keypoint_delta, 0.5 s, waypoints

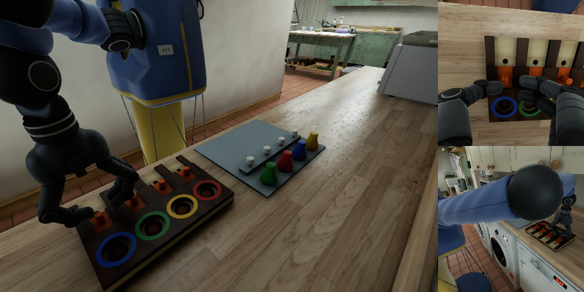R -229 333 286, 6 100 6, 74 -8 67, 28, tips 0 -26 159, 15 24 160, -15 25 160. Camera 1310, 0 54 84, 100 -1 0

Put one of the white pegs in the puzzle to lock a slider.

R661493604502500488508500495t500500500i500501500m500500500
